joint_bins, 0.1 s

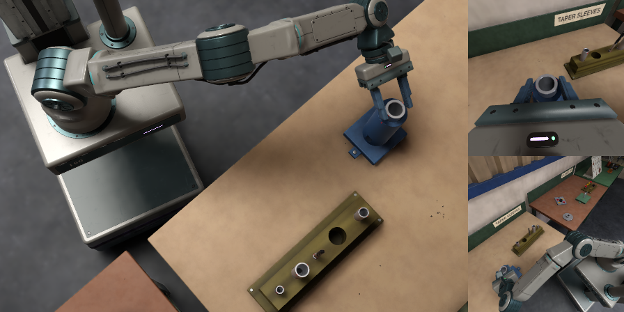R joints -58 59 37 67 88 -79 113, 395 637 202, 83 2 -56, 3 -100 0, 53. Torso joints 480. Camera 646 107 1478, -23 12 -97, 42 91 1

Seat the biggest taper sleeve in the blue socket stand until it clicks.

128 126 129 128 129 127 127 122 128
